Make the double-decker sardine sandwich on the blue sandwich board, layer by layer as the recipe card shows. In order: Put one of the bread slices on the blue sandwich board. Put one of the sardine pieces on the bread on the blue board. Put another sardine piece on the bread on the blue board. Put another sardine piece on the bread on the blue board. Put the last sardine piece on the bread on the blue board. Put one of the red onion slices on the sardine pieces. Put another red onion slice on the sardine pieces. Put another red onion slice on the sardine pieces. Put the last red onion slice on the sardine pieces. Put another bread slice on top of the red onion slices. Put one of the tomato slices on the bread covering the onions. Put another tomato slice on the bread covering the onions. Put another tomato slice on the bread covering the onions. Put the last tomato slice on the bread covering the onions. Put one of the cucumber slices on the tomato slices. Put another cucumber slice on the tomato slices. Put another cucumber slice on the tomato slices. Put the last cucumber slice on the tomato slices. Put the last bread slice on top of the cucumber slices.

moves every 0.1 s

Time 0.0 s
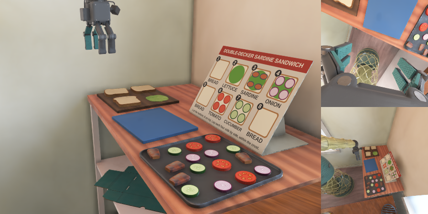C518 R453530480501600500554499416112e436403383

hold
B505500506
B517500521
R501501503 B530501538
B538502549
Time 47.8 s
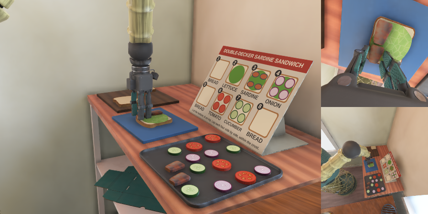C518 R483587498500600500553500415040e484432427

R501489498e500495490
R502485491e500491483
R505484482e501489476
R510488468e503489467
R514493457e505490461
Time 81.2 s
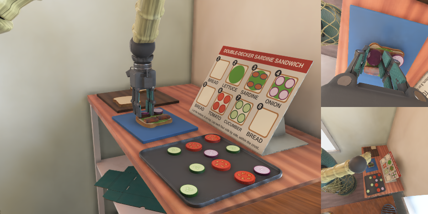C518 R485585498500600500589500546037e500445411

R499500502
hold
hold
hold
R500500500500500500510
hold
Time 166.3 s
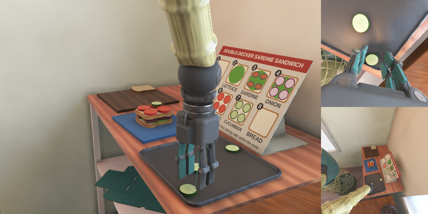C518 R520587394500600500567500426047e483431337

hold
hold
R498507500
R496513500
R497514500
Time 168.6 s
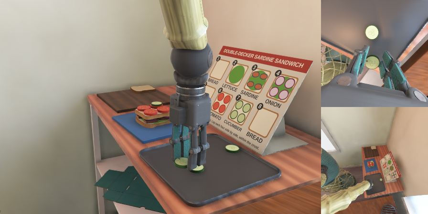C518 R516579404500600500565500424039e480424343

R485487549500502500500e503490535
R485490550500502500500e504493537
R486491550500502500500
R486493550501502500500
R485495550501502501500e504497538
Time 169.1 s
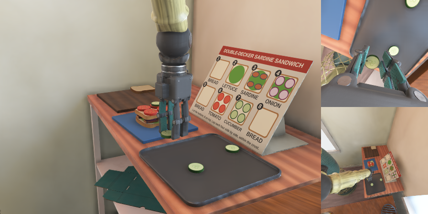C518 R509574428501600498562498421039e481419366

R485496550501502501500e504499537
R486497551e502500539
R486497551501502500500e501500541
R485498551501502500500e500501541
R485498551501502500500e499502541
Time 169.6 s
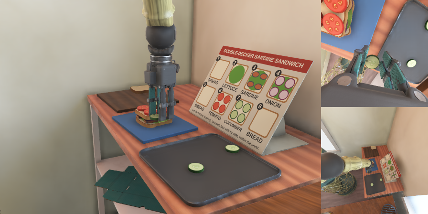C518 R500572459500600499559499419039e481418390

R486499551501502500500e498504540
R487500551501502500500e497505540
R486502550e496507540
R486502549501502500500e496507538
R487502546501502500500
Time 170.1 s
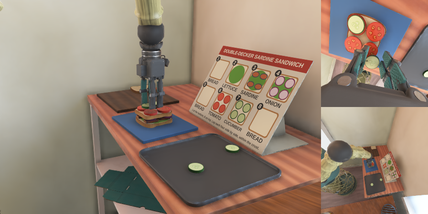C518 R492573486501600499556499417039e479421413

R489502539501502500500
R491503530501502500500
R494502519
R498501509501501500500
R499500503
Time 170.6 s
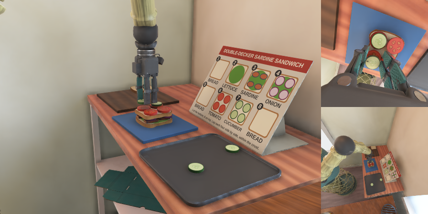C518 R488574501501600499553499415039e477424425

hold
hold
hold
R501505500
R501510500
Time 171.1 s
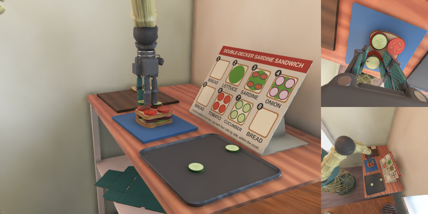C518 R488575501501600500553500415039e477424425

R501511500
R500507500
R499504500
R499502500500500500508
R500501500
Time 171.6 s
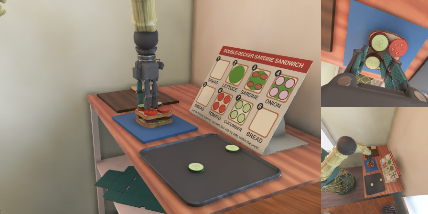C518 R489578501501600500553499415047e477426428

hold
hold
R499499500
R500494500e502499494
R501488499
R507485493
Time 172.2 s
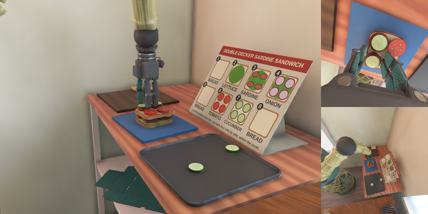C518 R489576501500600500553500415047e478425425

R514485486500499500500
R525489476500498500500
R534495467500498500500e517503463
R537499464500498500500e520506460
R537500464499497500500
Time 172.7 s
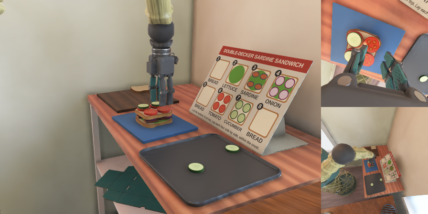C518 R503571487500600500556500417047e484425408

R537501464499497500500
R536503465500498500500
R537505464500498500500e514511466
R537506464499497499500e514513466
R536508465499497499500
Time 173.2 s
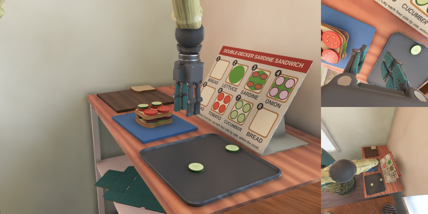C518 R524573467500600500560500420047e493430388

R536510466500498499500
R535512466500498499500
R534514466500497500500e513518474
R533517469e514521476
R529519472499498499500e512520481
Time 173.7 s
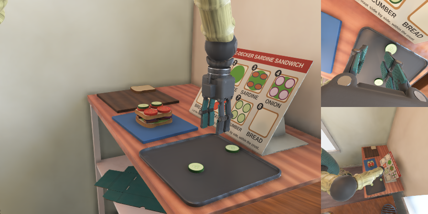C518 R543581448499600500564501423047e500440372

R521517479499497499500e509516488
R514513487500497499500
R507508493
R503504497
hold
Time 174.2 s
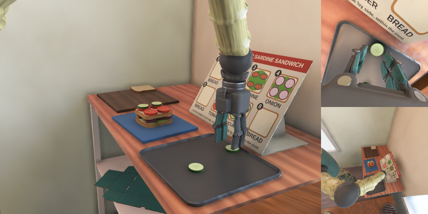C518 R551587441500600500567500425047e503446368

hold
R499499500500499500500
hold
R500499501500500500500
R500499501
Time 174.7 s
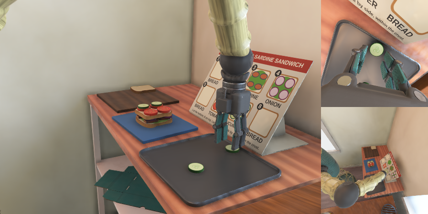C518 R551587441500600500567500426047e503446368

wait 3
R499499500
hold
hold
R499500501
hold
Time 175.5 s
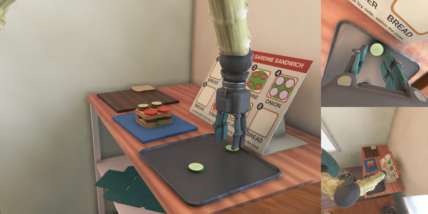C518 R551587441500600500567500426047e503446368

R500503500
R502510500
R502514500
R501513500
R499509500
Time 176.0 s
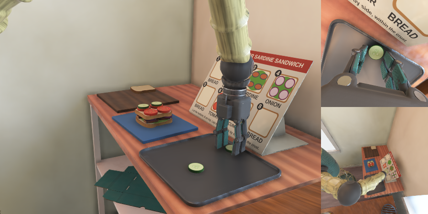C518 R551593441500600500567500426047e505449371

R499504500
hold
hold
R499501500500500500490
R499501500500500500490
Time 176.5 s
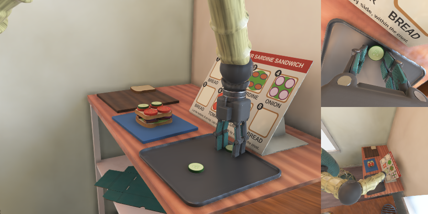C518 R551593441500600500567499426045e505449371

R499502500500500500494
hold
hold
R499499500
R499496500
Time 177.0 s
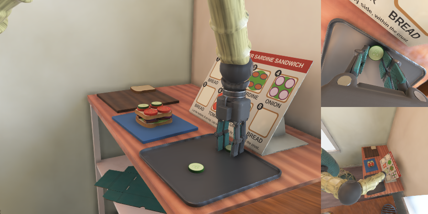C518 R551593441500600499567499426039e505449371

R500489501500498500500e498498492
R499482502500495500500
R494476505500493500500
R489472511500492500500
R481471520500492500500
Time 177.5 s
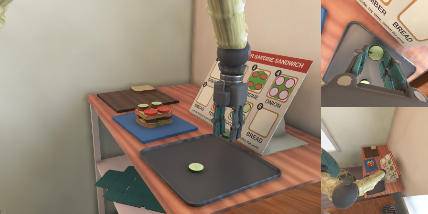C518 R548581444500600500575500434039e502444367

R473475528500491500500e491485509
R468482533500491500500e493487515
R467487535500491500500e495489521
R467490536500491500500e495491524
R467493536500492500500e495492525
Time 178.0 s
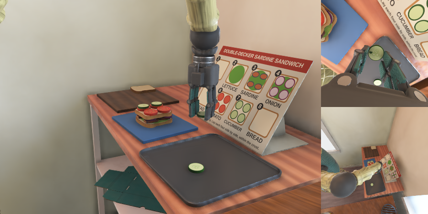C518 R531573463501600500585499448039e498437377

R466495535500492501500e496494527
R466497535500491501500e496495528
R466499536500491500500e496497529
R467500536501491500500
R468501534501491501500
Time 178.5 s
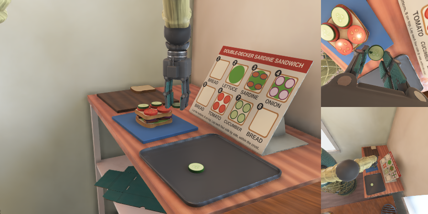C518 R512572482501600500593499463039e495434393

R471502531500491501500
R477503524500491500500
R483503518501492500500e500504513
R491501510501494500500e503505504
R496501503501496500500e503503501
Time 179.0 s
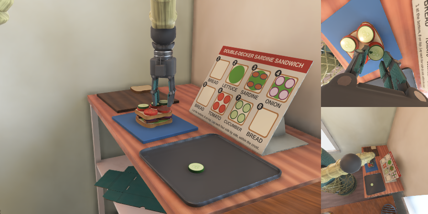C518 R503574492501600500597499476039e494434404

Re501501500
R499500501500499500500
hold
hold
hold
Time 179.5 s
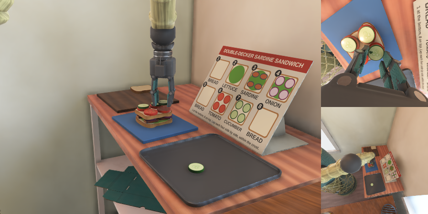C518 R503574493501600500597499478039e494435404

hold
R499505500
R499510499
R499510499
R500507500
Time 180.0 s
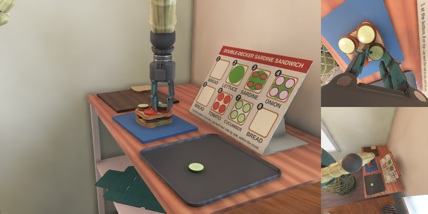C518 R503577492501600500597499478039e494436406

R500504500
R500502500500500500507
hold
hold
hold
R499499500
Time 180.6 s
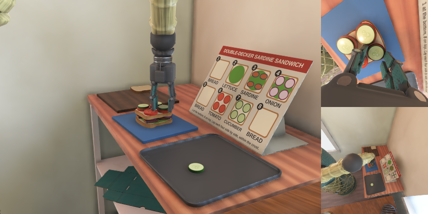C518 R503578492501600500597499478047e495436407

R499494500
R500489499
R502485491
R504485481e500494474
R508489467e502495464
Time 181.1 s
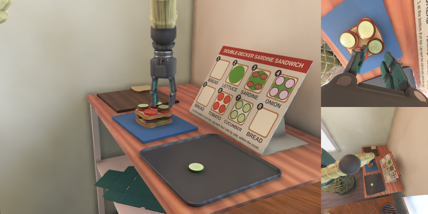C518 R503573488501600500597499478046e494433400

R512494457500500500503e502496457
R513498452500500500503
R512500452
R512501452e500501456
R512503452e500503456
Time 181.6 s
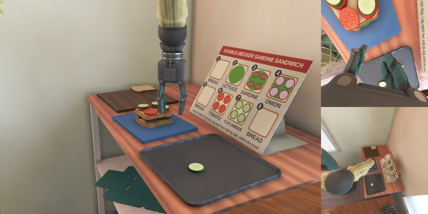C518 R510571463501600501597499478049e494432375

R512505452e499504458
R513507453e498506459
R512508453e497507460
R512509453e496508461
R512512453e495509463
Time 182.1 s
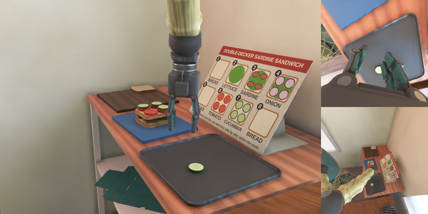C518 R517575439500600501597500478049e493436351

R512515454e495510466
R511517458e497511471
R510518463e498511477
R508517472e500509485
R505514481
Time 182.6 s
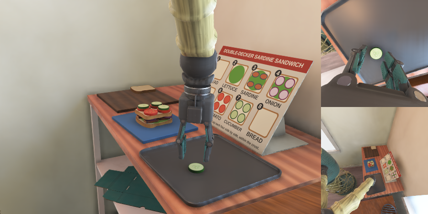C518 R523585415500600501597500478049e492443335

R503508490
R501503496
hold
R500500500
hold
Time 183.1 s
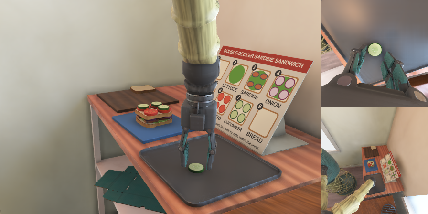C518 R524587412500600500597500478049e492443334

hold
hold
R498506501
R497513501
R498514501
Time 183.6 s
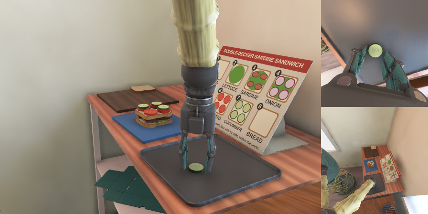C518 R523590412500600500597499478049e493444336

R499511501e506506503
R499506500
R499502500
R499502500500500500497
hold
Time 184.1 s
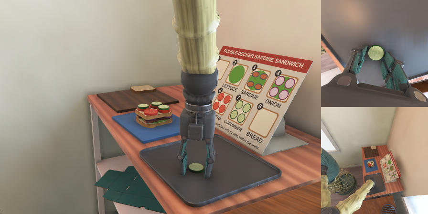C518 R523593412500600500597500478049e495446337

R500502500500500500492
hold
hold
R500502500
R500499500
R499496500
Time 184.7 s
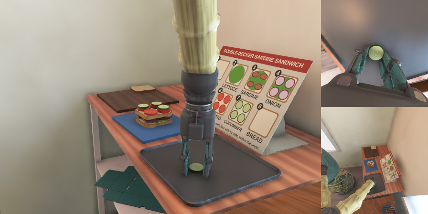C518 R523593412500600500597500478040e495446337

R499488500
R499481502
R495474509e490489496
R491471519e491487502
R486473531e495484515
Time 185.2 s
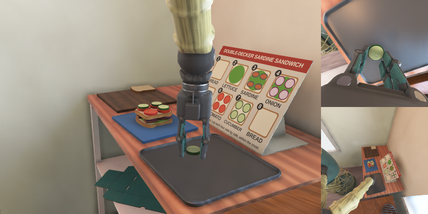C518 R521581418501600500597499478040e490440336

R482477541500500500500e500484528
R479483547e503485536
R478487549e504487541
R478491549e504490543
R478493549e504491545
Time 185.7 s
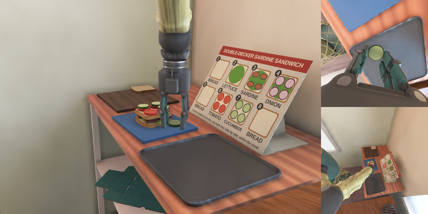C518 R509573443501600499597499478040e491432357

R478496550e503493547
R478497550e502495548
R478499550e501497547
R478500550e500498548
R479502547e499500546
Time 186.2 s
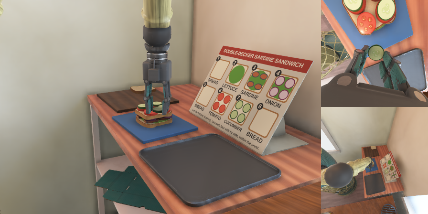C518 R497572470501600499597499478040e492429384

R481503543e498502541
R485503534e498503533
R489503524e499503523
R494502514
R498501507
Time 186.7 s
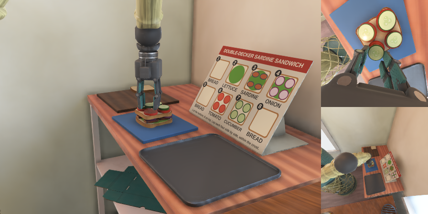C518 R491574484501600499597499478040e490429401

hold
hold
hold
hold
R499505501
R499510501
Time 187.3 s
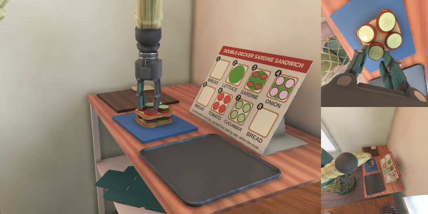C518 R491574485501600500597499478040e491430402

R500510501
R500507500
R500504499
R499502500500500500507
hold
